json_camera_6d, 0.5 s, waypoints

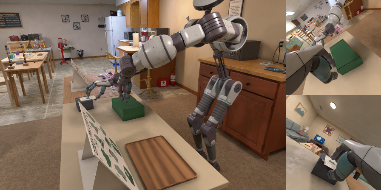R -392 8 1450, -55 83 -1, -70 -47 -54, 44, tips 21 26 153, 30 90 155, 6 90 154. L -106 20 1147, 1 94 34, 43 30 -85, 18, tips 21 -39 153, 30 -77 154, 6 -77 154. Base. Camera 586, -2 -94 -35
{"right": {"position": [-0.392, 0.008, 1.450], "rotation": [0.461, 0.290, -0.839, -0.696, -0.468, -0.544], "gripper": 0.044, "thumb": [0.021, 0.026, 0.153], "index": [0.030, 0.090, 0.155], "middle": [0.006, 0.090, 0.154]}, "left": {"position": [-0.106, 0.020, 1.147], "rotation": [0.901, -0.158, 0.404, 0.433, 0.301, -0.849], "gripper": 0.018, "thumb": [0.021, -0.039, 0.153], "index": [0.030, -0.077, 0.154], "middle": [0.006, -0.077, 0.154]}, "base": [0.000, 0.000, 0.000]}

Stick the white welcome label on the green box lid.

{"right": {"position": [-0.394, 0.008, 1.448], "rotation": [0.460, 0.290, -0.839, -0.696, -0.469, -0.544], "gripper": 0.026, "thumb": [0.022, 0.033, 0.153], "index": [0.030, 0.078, 0.155], "middle": [0.006, 0.080, 0.154]}, "left": {"position": [-0.106, 0.020, 1.148], "rotation": [0.905, -0.154, 0.397, 0.426, 0.314, -0.849], "gripper": 0.019, "thumb": [0.022, -0.038, 0.153], "index": [0.030, -0.078, 0.154], "middle": [0.006, -0.078, 0.153]}, "base": [0.000, 0.000, 0.000]}
